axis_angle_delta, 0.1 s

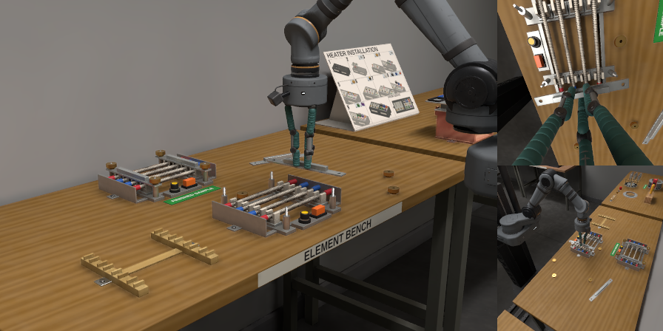R 525 183 98, 0 0 -100, 83 55 0, 20. Base. Camera -287 1232 487, 66 -70 -29, -73 -68 -1

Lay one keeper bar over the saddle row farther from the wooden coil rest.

position: -0.4 1.6 -1.0; rotation: 0.11 0.06 -0.99 4.0; gripper: 0.0
